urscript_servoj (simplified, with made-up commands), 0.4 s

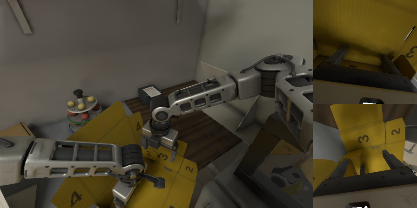R joints 91 45 -113 110 82 -68 -60, 402 -180 85, 2 1 -100, -80 -60 -2, 100. L joints 83 -2 -117 92 -104 68 -43, 344 -49 16, 9 7 -99, -61 80 0, 100. Torso joints 468. Base. Head -25 36. Camera 117 -36 537, 73 -34 -59, -42 -91 0
right: servoj([1.5874, 0.7882, -1.9680, 1.9215, 1.4294, -1.1869, -1.0553])
right: rq_move(22)
left: servoj([1.4405, -0.0418, -2.0486, 1.6018, -1.8177, 1.1932, -0.7420])
left: rq_move(24)
set_torso([0.468])
set_base([0.000, 0.000, 0.0000])
set_head([-0.4378, 0.6280])

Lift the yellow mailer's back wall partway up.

right: servoj([1.5758, 0.6894, -1.9325, 1.7868, 1.4942, -1.2165, -1.1050])
right: rq_move(24)
left: servoj([1.4126, -0.0507, -2.0708, 1.5724, -1.8382, 1.1695, -0.7451])
set_torso([0.466])
set_base([0.000, 0.000, -0.0001])
set_head([-0.4365, 0.6270])
